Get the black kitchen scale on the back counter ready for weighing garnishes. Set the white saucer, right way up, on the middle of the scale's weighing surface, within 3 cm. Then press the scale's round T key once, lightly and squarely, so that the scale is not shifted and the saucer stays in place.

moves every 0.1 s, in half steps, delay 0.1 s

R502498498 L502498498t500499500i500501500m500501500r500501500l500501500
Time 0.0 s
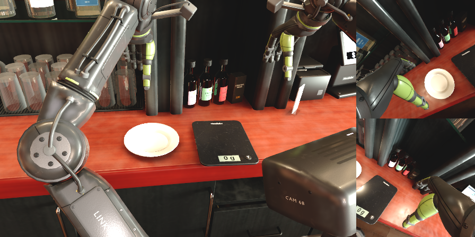C534 R566564415499600500487500599096t515488623i521606624m504606625r487607622l472604602e624558357 L481568405501600500514500401096t515512623i521394624m504394625r487393622l472396602e454567330

L500500498500496498500t500489501i500512501m500512500r500512500l500509505
L498504496498488496500i500513501l500508504
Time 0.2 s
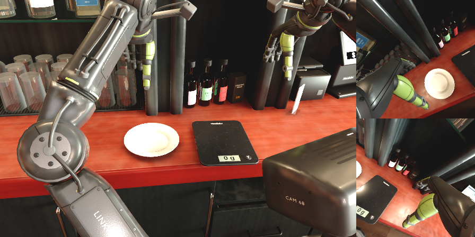C534 R566564415499600500487500599096t515488623i521606624m504606625r487607622l472604602e624558357 L481568405502600500515500401096t515509624i521398625m504397625r488396622l472398603e454567330

L494510497497478494500t500485501i500513500m500512500r500512500
L487516496495470493500t500487500i500512500m500512500r500512500l501511503
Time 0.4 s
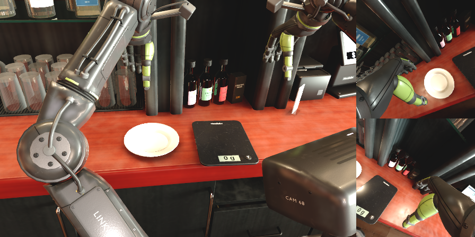C534 R566564415499600500487500599096t515488623i521606624m504606625r487607622l472604602e624558357 L480569405504600499522498403078t515500624i521408625m504406625r488405622l472406607e454568330

L481522496495466491500t500487500i500512500m500512500r500512500l500513502
L477528497495466489500t500488500i500512500m500512500r500512500l500513501
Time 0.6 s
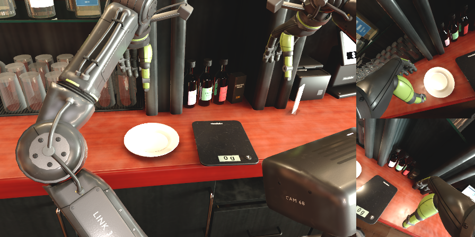C534 R566564415499600500487500599096t515488623i521606624m504606625r487607622l472604602e624558357 L478572405508600498535495406061t515491624i521416625m504414625r488414622l473414610e453568330

L477532495495466489500t500489500i500512500m500512500r500512500
L475534495495464489500t500490500i500512500m500512500r500512500l500508499
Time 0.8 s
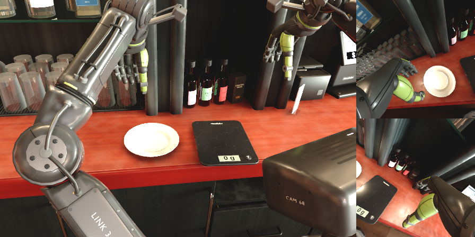C534 R566564415499600500487500599096t515488623i521606624m504606625r487607622l472604602e624558357 L476576405513599497546491412048t515485624i521423625m504421625r488421622l473421610e451570329

L477532497495466489500t500491500i500505500m500512500r500512500l500509500e489506495
L479532497493466489500t500492500i500505500m500505500r500505500l500504500
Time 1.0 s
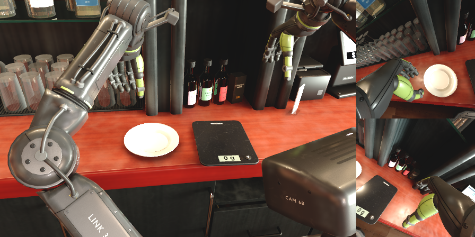C534 R566564415499600500487500599096t515488623i521606624m504606625r487607622l472604602e624558357 L473580405518598497557487419035t515479624i521430625m504429625r488428622l473426609e450571329

L481532494493466491500t500497500i500503500m500504500r500504500l500504500
L479534497495464491500i500501500m500501500
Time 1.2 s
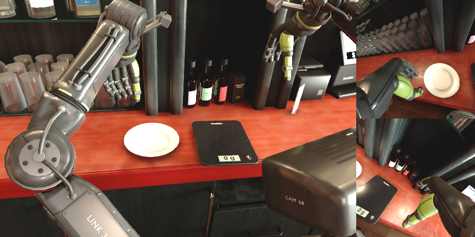C534 R566564415499600500487500599096t515488623i521606624m504606625r487607622l472604602e624558357 L471583404522598497566483427029t515475625i521431625m504431625r488431622l473428609e449572328

L479534497495464489500t500493498i500504499m500504499
L481534496495466489500t500499500i500501500m500501500
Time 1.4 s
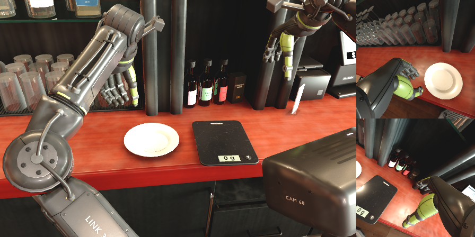C534 R566564415499600500487500599096t515488623i521606624m504606625r487607622l472604602e624558357 L468587404527596498575478437027t515474624i521432625m504433625r488432622l473430609e447573328

L481532496495466491500t501492498i500505499m500502499
L483534494495466491500t500502501i500499501m500499501
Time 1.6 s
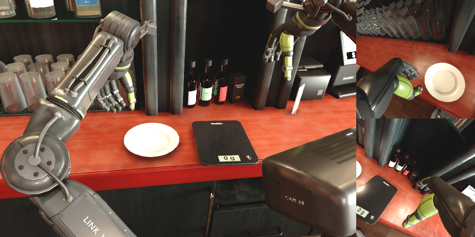C534 R566564415499600500487500599096t515488623i521606624m504606625r487607622l472604602e624558357 L466591404531595500581474448023t515472624i521434625m504434625r488432622l473430609e446575329

L485536496493466489500m500499500e494508499
L485536496493466489500
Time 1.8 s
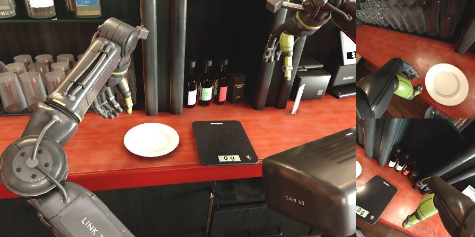C534 R566564415499600500487500599096t515488623i521606624m504606625r487607622l472604602e624558357 L464596404535594502586469460024t515472624i521433626m504433625r488432622l473430609e445576328

L485534496495466491500i500499500
L487536496495466489500
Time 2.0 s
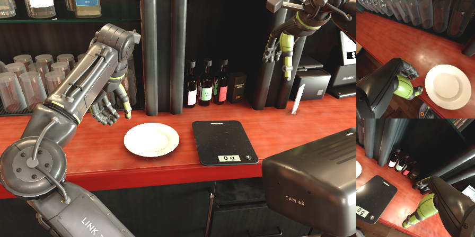C534 R566564415499600500487500599096t515488623i521606624m504606625r487607622l472604602e624558357 L463599404538592504589465472026t515473624i521433626m504433625r488432622l473430609e444577328

L490536497495464489500
L492538499495464491500
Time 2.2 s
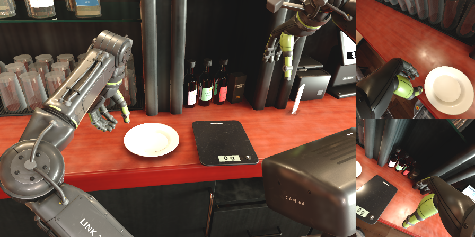C534 R566564415499600500487500599096t515488623i521606624m504606625r487607622l472604602e624558357 L461604404542591508590460485026t515473625i521433626m504433625r488432622l473430609e443579329

L494538499495466491500
L496538497493466489500
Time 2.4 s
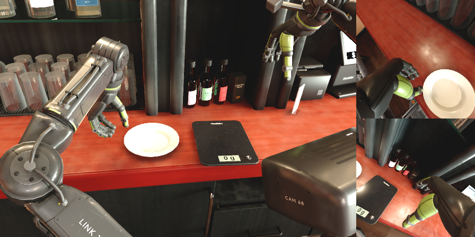C534 R566564415499600500487500599096t515488623i521606624m504606625r487607622l472604602e624558357 L460608404544589512590456498026t515474625i521432626m504433625r488432622l473430609e442581329

L500538498493466489500
L502534500495466489500e497508504
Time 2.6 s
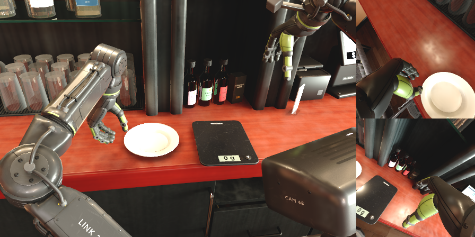C534 R566564415499600500487500599096t515488623i521606624m504606625r487607622l472604602e624558357 L460613404546588515587452511026t515474625i521432626m504433625r488432622l473430609e441582330

L504528500495466489500
L504520498495464491500
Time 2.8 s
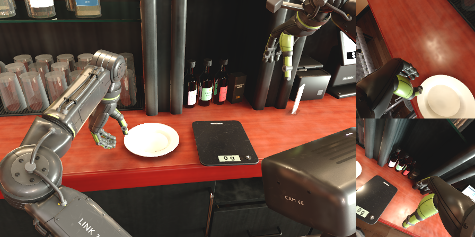C534 R566564415499600500487500599096t515488623i521606624m504606625r487607622l472604602e624558357 L460616405548586519583449523026t515474625i521432626m504433625r488432622l473430609e441583330

L504514498495470491500
L504508498497478492500
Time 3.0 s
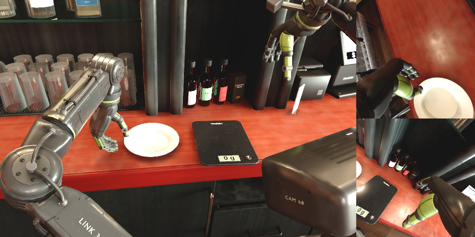C534 R566564415499600500487500599096t515488623i521606624m504606625r487607622l472604602e624558357 L460618405548585523578447534026t515474625i521432626m504433625r488432622l473430609e441584331

L504504498498486496500
hold
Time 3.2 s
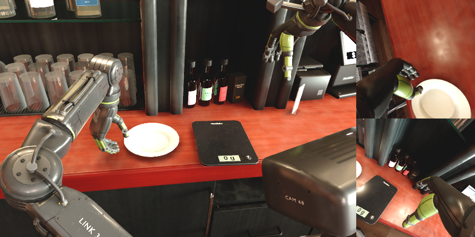C534 R566564415499600500487500599096t515488623i521606624m504606625r487607622l472604602e624558357 L460619405548584526574445539026t515474625i521432626m504433625r488432622l473430609e441584331

hold
L504496498
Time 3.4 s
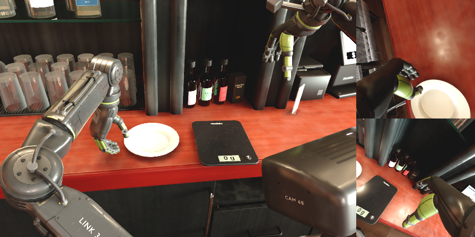C534 R566564415499600500487500599096t515488623i521606624m504606625r487607622l472604602e624558357 L461619405548584525574446539026t515474625i521432626m504433625r488432622l473430609e441584331

hold
L504496498
L506494497
L505494495
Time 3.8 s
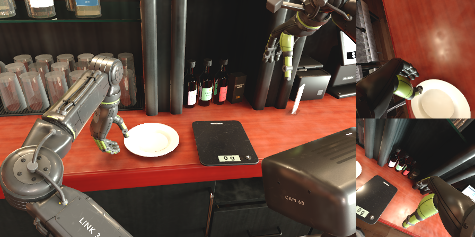C534 R566564415499600500487500599096t515488623i521606624m504606625r487607622l472604602e624558357 L461618405548584525574446539026t515474625i521432626m504433625r488432622l473430609e441584331

hold
hold
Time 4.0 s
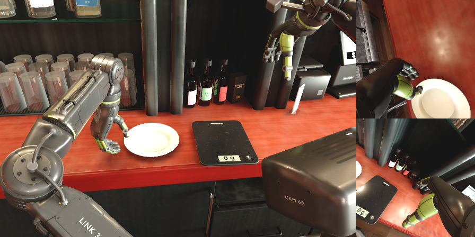C534 R566564415499600500487500599096t515488623i521606624m504606625r487607622l472604602e624558357 L461618404548584525574446539026t515474625i521432626m504433625r488432622l473430609e441584331

hold
L504498500
L504500501
L504504501
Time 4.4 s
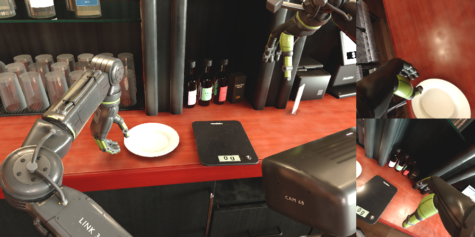C534 R566564415499600500487500599096t515488623i521606624m504606625r487607622l472604602e624558357 L461618405548584525574446539026t515474625i521432626m504433625r488432622l473430609e441584331

L506506501
L506506501
